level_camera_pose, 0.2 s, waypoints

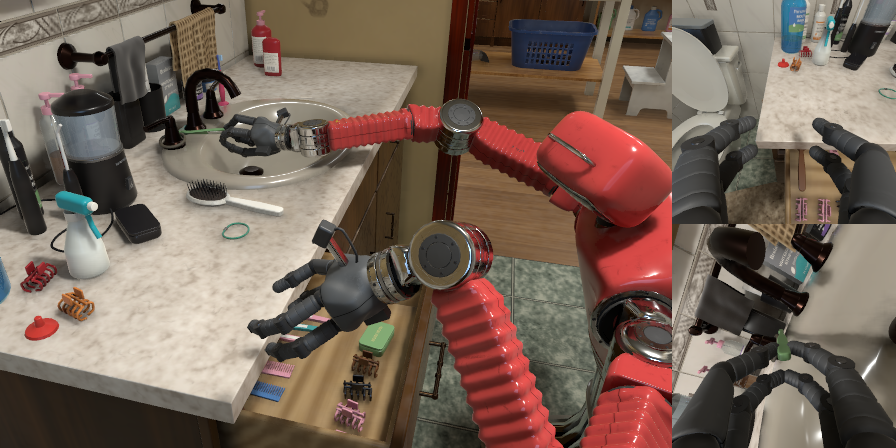R -266 515 1273, -91 13 40, 29 88 37, 6, tips 18 -11 146, 18 11 147, -18 5 145, -18 -4 145. L -75 455 536, -81 53 23, 27 0 96, 62, tips 18 39 147, 18 -39 147, -18 -39 147, -18 39 147. Camera 1392, 0 52 86, 100 1 0
R433629568409513540529588537006t500500500i500500500m500500500r500500500 L481614384419553523527500596062t500500500i500500500m500500500r500500500

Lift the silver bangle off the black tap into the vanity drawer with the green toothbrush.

R433628567409514540528591531000t500530482i501455466m500462470r500539469 L481614384419553523527500596063
